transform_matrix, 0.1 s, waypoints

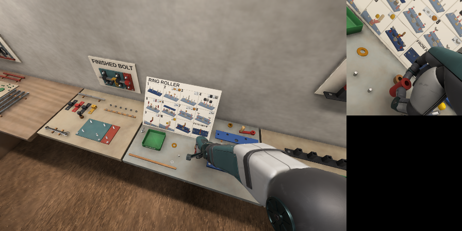R 227 526 84, -9 5 -99, 46 89 0, 6, tips 18 31 106, 18 62 108, 6 44 66. Base. Head 66 49. Camera -28 245 773, 27 60 -76, 91 -41 0
matrix: -0.881 0.465 -0.091 0.227 0.462 0.885 0.052 0.526 0.104 0.004 -0.995 0.084; gripper: 0.006; thumb: 0.018 0.031 0.106; index: 0.018 0.062 0.108; middle: 0.006 0.044 0.066
base: 0.000 0.000 0.000
head: 1.150 0.856

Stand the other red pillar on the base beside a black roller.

matrix: -0.835 0.543 -0.087 0.272 0.539 0.840 0.059 0.506 0.105 0.002 -0.994 0.115; gripper: 0.000; thumb: 0.018 0.034 0.104; index: 0.019 0.056 0.105; middle: 0.006 0.044 0.065
base: 0.001 0.000 -0.001
head: 1.148 0.856
